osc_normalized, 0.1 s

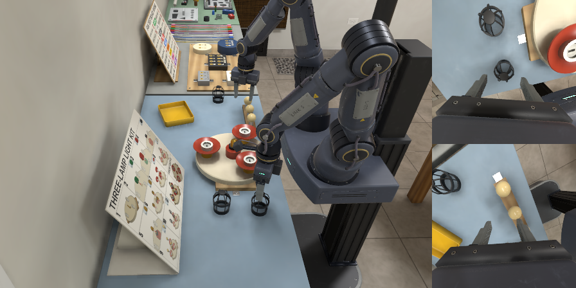R 298 -322 112, 0 1 -100, -92 40 0, 55. L 303 221 104, 0 0 -100, -38 -92 0, 74. Base. Camera 504 967 854, -6 -79 -61, -100 5 2

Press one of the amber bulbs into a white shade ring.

[-0.051, -0.092, -0.020, -0.001, 0.002, 0.113, 0.00, 0.000, 0.000, 0.000, 0.000, 0.000, 0.000, -0.35, 0.000, 0.000, 0.000]
